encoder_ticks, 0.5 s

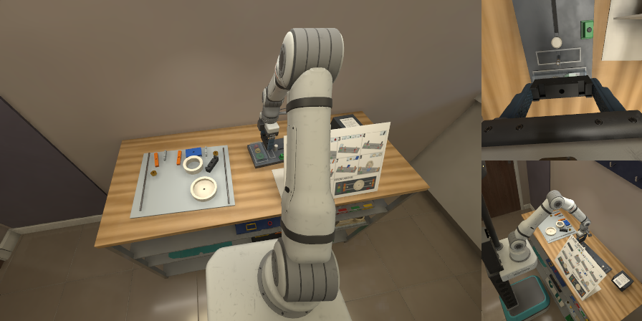R joints 8 39 100 1 41 75, 608 -72 113, 0 1 -100, -99 -11 0, 84. Torso joints 598. Base. Head -9 52. Camera -1 138 763, 61 -9 -78, -15 -99 0
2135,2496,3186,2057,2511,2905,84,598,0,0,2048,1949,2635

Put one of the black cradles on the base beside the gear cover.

2165,2517,3160,2053,2514,2877,72,598,0,0,2048,1948,2634
